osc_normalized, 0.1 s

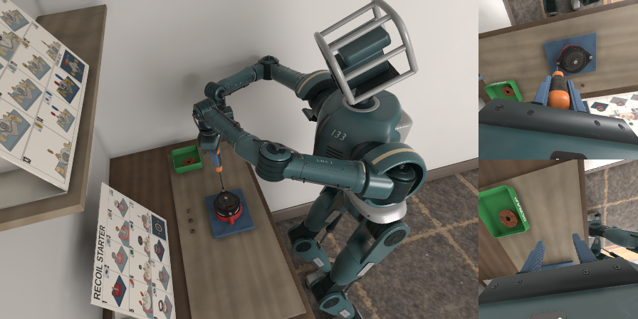R 404 -370 163, 1 0 -100, -100 -1 -1, 55. L 456 -148 235, -4 1 -100, 40 92 0, 29. Base. Camera 523 754 1030, -12 -74 -67, -97 24 -10

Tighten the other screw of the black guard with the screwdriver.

[0.000, 0.000, 0.000, 0.000, 0.000, 0.000, 0.00, 0.000, 0.005, 0.006, -0.006, -0.011, 0.347, 0.99, 0.000, 0.000, 0.000]
